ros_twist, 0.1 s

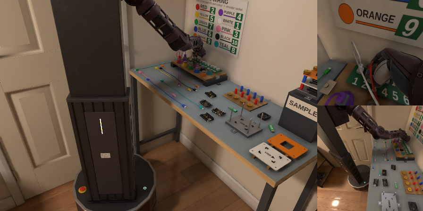R 486 -541 874, 48 22 -85, 46 -89 2, 2, tips 14 30 91, 15 50 92, 6 37 53, -9 36 47, -18 35 42. Base. Camera -1053 -221 1446, 85 -4 -53, -4 -100 1

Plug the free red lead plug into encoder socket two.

twist: {linear: {x: 0.003, y: 0.003, z: -0.009}, angular: {x: 0.00, y: 0.00, z: 0.00}}
gripper: {position: 0.000}
thumb: {thumb_x: 0.000, thumb_y: 0.000, thumb_z: 0.000}
index: {index_x: 0.000, index_y: 0.000, index_z: 0.000}
middle: {middle_x: 0.000, middle_y: 0.000, middle_z: 0.000}
ring: {ring_x: 0.000, ring_y: 0.000, ring_z: 0.000}
little: {little_x: 0.000, little_y: 0.000, little_z: 0.000}
cmd_vel: {linear: {x: 0.000, y: 0.000}, angular: {z: 0.00}}
